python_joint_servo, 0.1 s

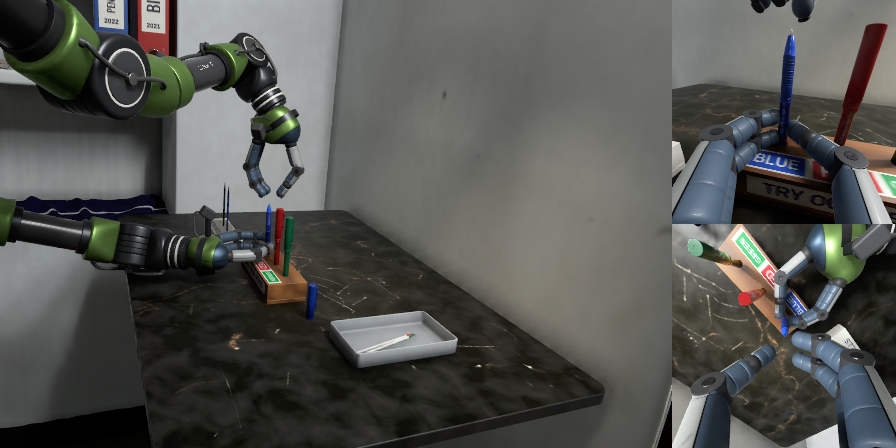R joints -51 53 48 -40 -93 -103, 566 259 923, 1 0 -100, -86 51 -1, 15, tips 0 -17 145, 12 16 147, -12 15 146. L joints 9 -17 91 112 -37 -28, 556 251 814, 96 27 1, 27 -96 -1, 3, tips 0 10 145, 12 -11 146, -12 -11 146. Torso joints 570. Base. Camera 347 -709 1161, 33 90 -29, 94 -31 9
right.servo_j([-0.885, 0.931, 0.830, -0.698, -1.616, -1.805])
right.gripper.move(0.015)
right.move_thumb(0.000, -0.017, 0.145)
right.move_index(0.012, 0.016, 0.147)
right.move_middle(-0.012, 0.015, 0.146)
left.servo_j([0.157, -0.299, 1.595, 1.957, -0.640, -0.485])
left.gripper.move(0.003)
left.move_thumb(0.000, 0.010, 0.145)
left.move_index(0.012, -0.011, 0.146)
left.move_middle(-0.012, -0.011, 0.146)
torso.move(0.570)
base.move(0.000, 0.000, 0.000)

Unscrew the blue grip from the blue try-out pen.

right.servo_j([-0.866, 0.975, 0.702, -0.637, -1.576, -1.787])
right.move_middle(-0.012, 0.016, 0.146)
left.servo_j([0.158, -0.295, 1.575, 1.981, -0.649, -0.502])
left.gripper.move(0.000)
left.move_thumb(0.000, -0.005, 0.138)
left.move_index(0.012, 0.005, 0.139)
left.move_middle(-0.012, 0.005, 0.138)
